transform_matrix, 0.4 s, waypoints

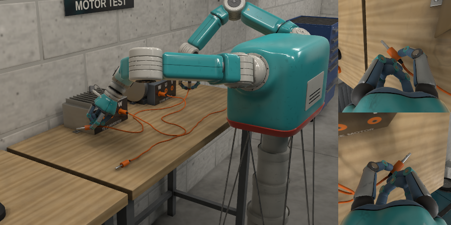R 484 -142 65, 21 -42 -88, -83 -55 6, 11, tips 0 -14 118, -12 0 96, 0 10 117, 17 0 76. L 490 490 68, 34 47 -81, 75 -66 -6, 11, tips 0 18 120, -12 0 97, 0 -7 116, 17 0 76. Base. Camera -494 1421 600, 54 -77 -34, -82 -58 1
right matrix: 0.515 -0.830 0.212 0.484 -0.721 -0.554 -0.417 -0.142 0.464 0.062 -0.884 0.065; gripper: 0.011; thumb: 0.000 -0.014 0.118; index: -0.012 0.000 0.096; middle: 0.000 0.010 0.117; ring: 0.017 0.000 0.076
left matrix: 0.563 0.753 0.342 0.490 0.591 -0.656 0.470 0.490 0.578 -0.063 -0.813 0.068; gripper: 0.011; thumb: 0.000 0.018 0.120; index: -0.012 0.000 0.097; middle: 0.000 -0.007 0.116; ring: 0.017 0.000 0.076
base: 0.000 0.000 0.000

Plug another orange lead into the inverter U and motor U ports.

right matrix: 0.763 -0.521 0.381 0.474 -0.450 -0.853 -0.266 -0.117 0.463 0.031 -0.886 0.069; gripper: 0.000; thumb: 0.000 0.000 0.110; index: -0.019 0.000 0.084; middle: 0.000 -0.005 0.107; ring: 0.017 0.000 0.079
left matrix: 0.721 0.499 0.481 0.468 0.394 -0.866 0.309 0.441 0.571 -0.033 -0.820 0.072; gripper: 0.000; thumb: 0.000 0.008 0.116; index: -0.018 0.000 0.084; middle: 0.000 0.007 0.106; ring: 0.017 0.000 0.080
